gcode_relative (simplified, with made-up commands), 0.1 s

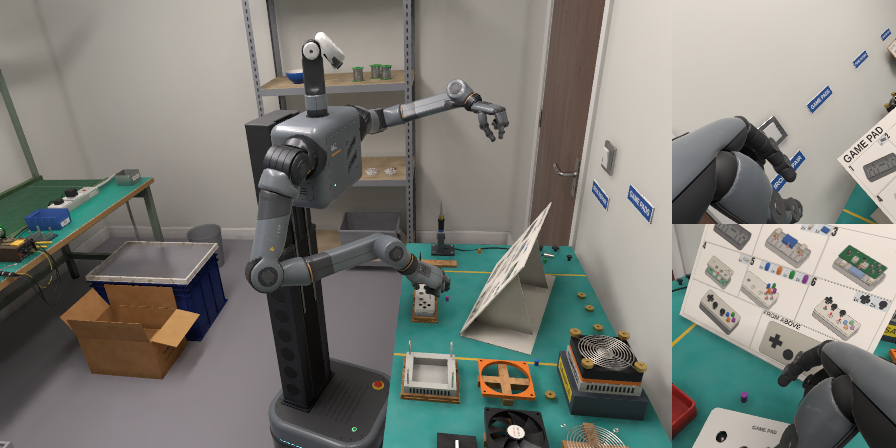R 409 -43 83, -9 41 -91, 99 11 -5, 46, tips 17 4 124, 27 88 125, 6 44 75, -13 40 67. L 499 421 427, 37 -22 -90, -86 27 -42, 7, tips 16 -29 124, 25 -63 125, 6 -44 75, -13 -40 67. Base. Camera 748 -1235 910, -43 79 -44, 89 44 -8

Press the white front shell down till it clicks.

T1 G91 G1 X0.0 Y0.1 Z3.7
T2 G91 G1 X0.0 Y0.0 Z0.0 A0.0 B0.0 C0.0 S7.5
